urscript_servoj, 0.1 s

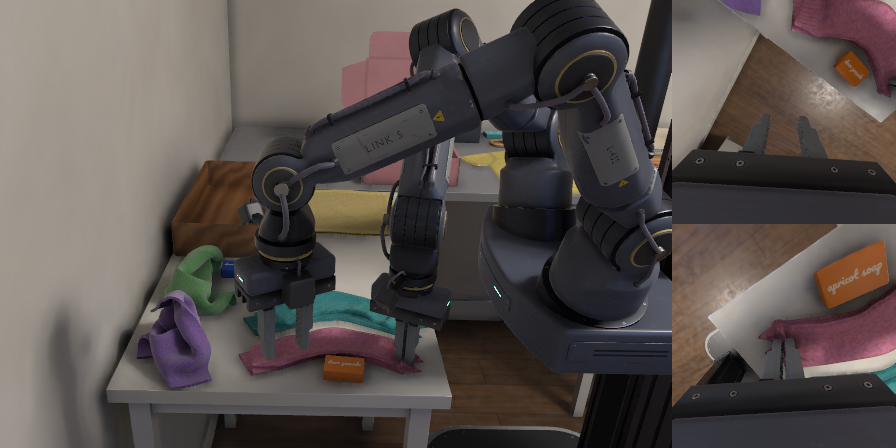R joints -43 69 12 84 -34 48 13, 349 186 786, 0 1 -100, 89 -45 -1, 3. L joints 15 35 6 81 -26 63 -59, 526 336 911, 0 0 -100, -88 -48 0, 35. Torso joints 481. Base. Camera 489 971 1371, -3 -91 -42, -100 2 3
servoj([-0.7428, 1.2079, 0.2137, 1.4743, -0.5879, 0.8337, 0.2192]) # right
rq_move(247) # right
servoj([0.2634, 0.6056, 0.1108, 1.4179, -0.4624, 1.0990, -1.0371]) # left
rq_move(173) # left
set_torso([0.481])
set_base([0.000, 0.000, 0.0000])

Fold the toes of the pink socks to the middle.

servoj([-0.7399, 1.2127, 0.2106, 1.4719, -0.5900, 0.8334, 0.2160]) # right
rq_move(242) # right
servoj([0.2633, 0.6055, 0.1110, 1.4170, -0.4623, 1.1002, -1.0373]) # left
set_base([0.000, 0.000, -0.0003])
